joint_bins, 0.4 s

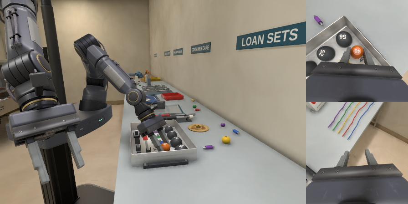R joints -10 26 -47 101 35 14 139, 532 -469 172, 57 -23 -79, -38 -93 0, 51. L joints -59 78 -48 83 64 15 151, 599 -93 39, 57 -14 -81, -25 -97 0, 38. Torso joints 526. Base. Camera 807 -670 366, -39 89 -24, 92 39 -3

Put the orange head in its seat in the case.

128 128 128 128 128 128 128 118 133 131 136 127 131 120 122 67 128 128 128 128
